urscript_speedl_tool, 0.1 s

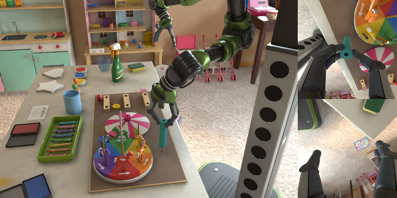R 98 531 1642, -1 100 1, -76 -2 65, 126, tips 0 -75 146, 12 74 147, -12 74 147. L 49 558 814, 0 100 0, -97 0 25, 16, tips 0 17 144, 12 -15 146, -12 -17 146. Base. Camera 707, 0 50 87, 100 0 0

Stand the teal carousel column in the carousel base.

speedl(in_tool([0.000, 0.000, 0.000, 0.00, 0.00, 0.00]), a=5) # right
rq_move(0) # right
set_thumb([0.000, 0.000, 0.000]) # right
set_index([0.000, 0.000, 0.000]) # right
set_middle([0.000, 0.000, 0.000]) # right
speedl(in_tool([0.034, 0.055, -0.160, 0.00, 0.00, 0.00]), a=5) # left
rq_move(253) # left
set_thumb([0.000, 0.000, 0.000]) # left
set_index([0.000, 0.000, 0.000]) # left
set_middle([0.000, 0.000, 0.000]) # left
set_base([0.000, 0.000, 0.00])
